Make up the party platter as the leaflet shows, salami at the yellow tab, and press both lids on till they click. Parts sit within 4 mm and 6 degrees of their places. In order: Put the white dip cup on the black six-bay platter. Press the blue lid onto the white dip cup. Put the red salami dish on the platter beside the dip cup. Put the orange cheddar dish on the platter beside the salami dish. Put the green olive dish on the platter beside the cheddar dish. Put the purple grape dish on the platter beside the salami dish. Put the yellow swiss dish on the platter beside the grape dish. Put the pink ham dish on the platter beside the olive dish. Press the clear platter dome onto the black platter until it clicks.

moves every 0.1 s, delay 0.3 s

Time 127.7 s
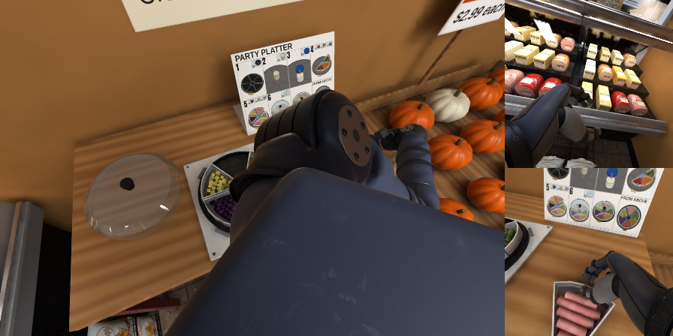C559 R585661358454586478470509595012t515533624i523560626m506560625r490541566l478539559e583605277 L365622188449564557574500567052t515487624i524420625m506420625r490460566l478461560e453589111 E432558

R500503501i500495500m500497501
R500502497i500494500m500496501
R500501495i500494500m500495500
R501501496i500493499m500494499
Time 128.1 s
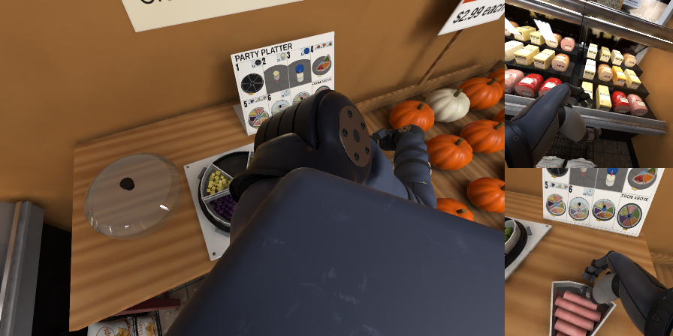C559 R585663358454586478470509595012t515533624i523560626m506560625r490541566l478539559e583605277 L365622188449564557574500567052t515487624i524420625m506420625r490460566l478461560e453589111 E432558

Rm500494499
Rt500502499i500498499m500499499
Rt501514495i498495497m500496497r500500498l501500499
Rt502525490i497490495m500491494r500500497l501500497
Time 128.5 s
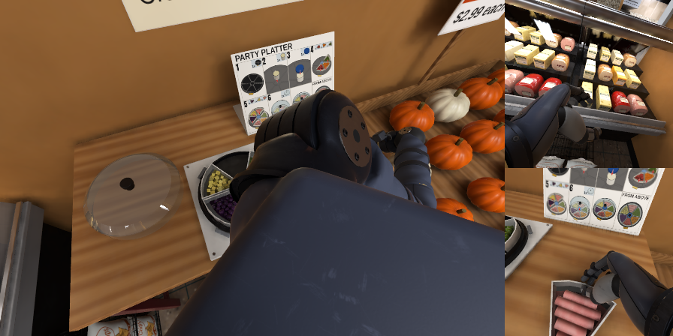C559 R585663357455586478470509595003t516535624i524552625m506554625r490541566l478539559e583605276 L365622188449564557574500567052t515487624i524420625m506420625r490460566l478461560e453589111 E432558

Rt503525489i497488494m499490494
R500498500t502521491i497488495m499491495r500500497l501500497
R500493500r500500497
R499485500i497488495m500490495l501501498
